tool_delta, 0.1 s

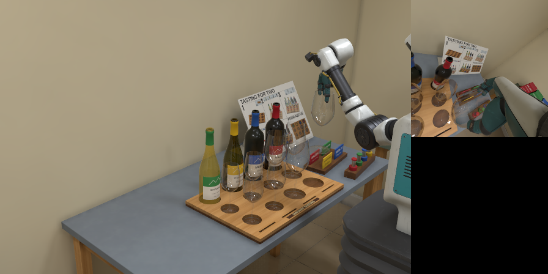R 452 597 1819, 0 100 0, 1 0 100, 67, tips 15 6 124, 24 89 125, 6 88 125, -10 43 55, -22 42 51. Base. Camera 989, 0 39 92, 100 0 0

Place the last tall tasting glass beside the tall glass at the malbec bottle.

R506498551500500500485t500531495i500485499m500484498r500500500l500500500 B500500500
